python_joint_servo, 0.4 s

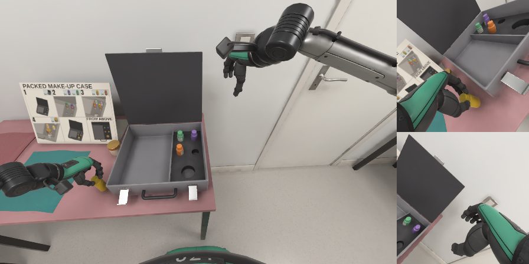R joints 85 54 -70 118 51 -74 55, 525 -131 381, 25 3 -97, 95 17 25, 65, tips 15 6 124, 21 87 125, 4 87 125, -12 88 122, -27 89 109. L joints 10 95 -46 117 55 -18 28, 377 362 89, 1 -1 -100, -95 32 -1, 15, tips 15 -31 124, 24 -59 125, 6 -63 126, -10 -40 59, -21 -39 54. Torso joints 351. Base. Head -3 44. Camera 97 -4 610, 69 -4 -72, -5 -100 0
right.servo_j([1.482, 0.944, -1.226, 2.067, 0.894, -1.285, 0.952])
right.gripper.move(0.065)
right.move_thumb(0.015, 0.006, 0.124)
right.move_index(0.021, 0.087, 0.125)
right.move_middle(0.004, 0.087, 0.125)
right.move_ring(-0.012, 0.088, 0.122)
right.move_little(-0.027, 0.089, 0.109)
left.servo_j([0.169, 1.658, -0.799, 2.044, 0.956, -0.318, 0.496])
left.gripper.move(0.015)
left.move_thumb(0.015, -0.031, 0.124)
left.move_index(0.024, -0.059, 0.125)
left.move_middle(0.006, -0.063, 0.126)
left.move_ring(-0.010, -0.040, 0.059)
left.move_little(-0.021, -0.039, 0.054)
torso.move(0.351)
base.move(0.000, 0.000, 0.000)
head.move(-0.052, 0.769)

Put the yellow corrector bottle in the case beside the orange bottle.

right.servo_j([1.482, 0.943, -1.226, 2.066, 0.893, -1.285, 0.952])
right.move_little(-0.028, 0.090, 0.110)
left.servo_j([0.211, 1.908, -0.676, 2.193, 1.332, -0.357, 0.354])
left.gripper.move(0.000)
left.move_thumb(0.016, -0.048, 0.119)
left.move_index(0.022, -0.051, 0.123)
left.move_middle(0.006, -0.053, 0.122)
left.move_ring(-0.010, -0.041, 0.057)
left.move_little(-0.021, -0.040, 0.052)
head.move(-0.053, 0.768)
